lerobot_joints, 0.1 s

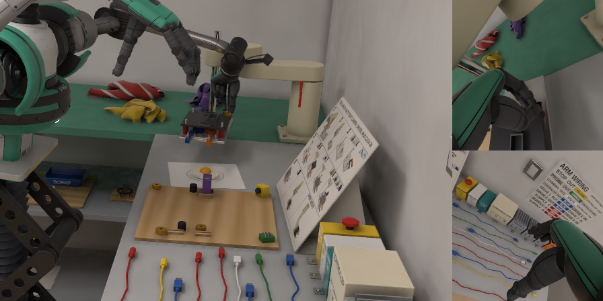R joints 12 98 35 94 98 -95 9, 394 -471 456, 0 0 -100, 100 0 0, 96, tips 15 -12 123, 21 106 124, 4 106 125, -13 107 122, -28 104 102. L joints 110 70 -116 82 -116 97 -62, 469 561 138, 1 0 -100, 28 -96 0, 2, tips 25 -38 122, 23 -52 123, 6 -58 123, -10 -43 56, -22 -42 51. Torso joints 294. Base. Camera 566 -1638 713, -4 95 -31, 99 7 8
{"right_j1.pos": 12.2, "right_j2.pos": 98.2, "right_j3.pos": 35.3, "right_j4.pos": 94.0, "right_j5.pos": 97.6, "right_j6.pos": -95.1, "right_j7.pos": 8.8, "right_grip.pos": 100, "right_thumb_x.pos": 15.0, "right_thumb_y.pos": -12.0, "right_thumb_z.pos": 123.1, "right_index_x.pos": 21.1, "right_index_y.pos": 105.7, "right_index_z.pos": 124.2, "right_middle_x.pos": 4.0, "right_middle_y.pos": 106.2, "right_middle_z.pos": 125.3, "right_ring_x.pos": -12.5, "right_ring_y.pos": 106.7, "right_ring_z.pos": 121.6, "right_little_x.pos": -28.2, "right_little_y.pos": 104.4, "right_little_z.pos": 102.2, "left_j1.pos": 110.0, "left_j2.pos": 69.6, "left_j3.pos": -115.6, "left_j4.pos": 81.8, "left_j5.pos": -116.0, "left_j6.pos": 96.9, "left_j7.pos": -62.4, "left_grip.pos": 2, "left_thumb_x.pos": 25.3, "left_thumb_y.pos": -38.0, "left_thumb_z.pos": 122.4, "left_index_x.pos": 22.6, "left_index_y.pos": -51.9, "left_index_z.pos": 123.4, "left_middle_x.pos": 5.7, "left_middle_y.pos": -58.1, "left_middle_z.pos": 123.4, "left_ring_x.pos": -9.7, "left_ring_y.pos": -43.2, "left_ring_z.pos": 56.0, "left_little_x.pos": -22.2, "left_little_y.pos": -42.2, "left_little_z.pos": 50.9, "t1.pos": 294.0, "forward.pos": 0.0, "left.pos": 0.0, "turn_left.pos": 0.0}

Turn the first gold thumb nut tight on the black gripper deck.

{"right_j1.pos": 12.4, "right_j2.pos": 98.0, "right_j3.pos": 35.3, "right_j4.pos": 94.1, "right_j5.pos": 97.4, "right_j6.pos": -95.4, "right_j7.pos": 8.8, "right_grip.pos": 100, "right_thumb_x.pos": 14.9, "right_thumb_y.pos": -11.9, "right_thumb_z.pos": 123.1, "right_index_x.pos": 21.1, "right_index_y.pos": 105.6, "right_index_z.pos": 124.3, "right_middle_x.pos": 3.9, "right_middle_y.pos": 106.2, "right_middle_z.pos": 125.3, "right_ring_x.pos": -12.6, "right_ring_y.pos": 106.7, "right_ring_z.pos": 121.6, "right_little_x.pos": -28.2, "right_little_y.pos": 104.3, "right_little_z.pos": 102.2, "left_j1.pos": 110.1, "left_j2.pos": 69.8, "left_j3.pos": -115.5, "left_j4.pos": 82.1, "left_j5.pos": -116.1, "left_j6.pos": 97.1, "left_j7.pos": -62.4, "left_grip.pos": 0, "left_thumb_x.pos": 18.3, "left_thumb_y.pos": -47.5, "left_thumb_z.pos": 119.0, "left_index_x.pos": 21.6, "left_index_y.pos": -49.8, "left_index_z.pos": 122.4, "left_middle_x.pos": 5.7, "left_middle_y.pos": -53.2, "left_middle_z.pos": 121.7, "left_ring_x.pos": -9.8, "left_ring_y.pos": -43.3, "left_ring_z.pos": 55.8, "left_little_x.pos": -21.8, "left_little_y.pos": -42.2, "left_little_z.pos": 50.9, "t1.pos": 294.0, "forward.pos": -0.1, "left.pos": 0.1, "turn_left.pos": 0.0}
